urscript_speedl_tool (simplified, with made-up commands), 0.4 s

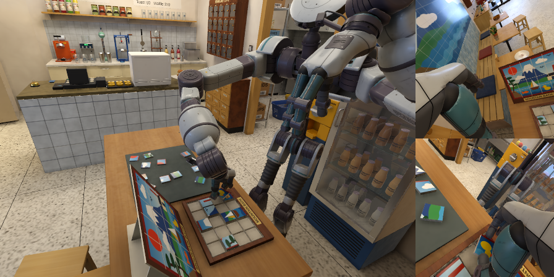R 89 621 692, -1 100 2, 64 -1 77, 23, tips 25 28 134, 25 86 135, 9 55 79. L 220 161 421, 0 100 0, 75 0 66, 119, tips 22 14 152, 30 -130 154, 6 -130 154. Base. Camera 666, 2 47 88, 100 -5 0

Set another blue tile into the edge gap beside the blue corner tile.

right: speedl(in_tool([-0.111, 0.017, 0.026, 0.01, -0.01, 0.92]), a=5)
right: rq_move(239)
right: set_thumb([0.000, 0.000, 0.000])
right: set_index([0.000, 0.000, 0.000])
right: set_middle([0.000, 0.000, 0.000])
left: speedl(in_tool([0.000, 0.000, 0.000, 0.00, 0.00, 0.00]), a=5)
left: rq_move(0)
left: set_thumb([0.000, 0.000, 0.000])
left: set_index([0.000, 0.000, 0.000])
left: set_middle([0.000, 0.000, 0.000])
set_base([0.000, 0.000, 0.000])
